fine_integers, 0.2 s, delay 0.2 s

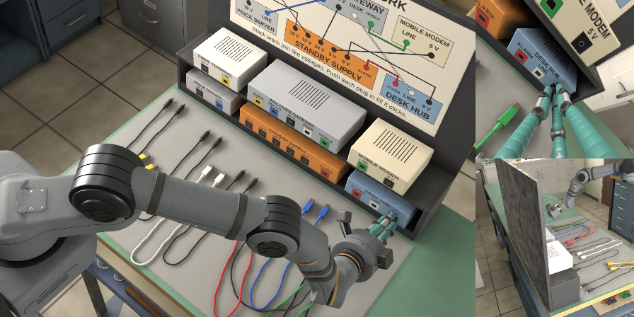R 679 -438 57, 94 1 -35, 35 0 94, 13. Base. Camera -137 -605 1257, 48 36 -80, 64 -77 4
67914,-43755,5706,14647,14775,10255,1344,0,0,0

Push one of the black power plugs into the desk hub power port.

67922,-43743,5711,14645,14771,10262,2757,1,-24,0
